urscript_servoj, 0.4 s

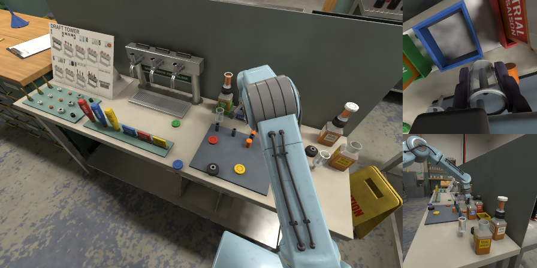R joints -40 54 -23 73 1 55 13, 652 290 878, 19 -4 -98, -16 -99 0, 32. Torso joints 489. Base. Camera 10 216 1472, 59 26 -77, 41 -91 0
servoj([-0.6989, 0.9366, -0.3949, 1.2806, 0.0123, 0.9574, 0.2246])
rq_move(142)
set_torso([0.489])
set_base([0.000, 0.000, 0.0000])

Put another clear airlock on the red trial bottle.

servoj([-0.7049, 0.8736, -0.4081, 1.2824, -0.0264, 1.0282, 0.2038])
rq_move(180)
set_base([0.000, 0.000, 0.0001])
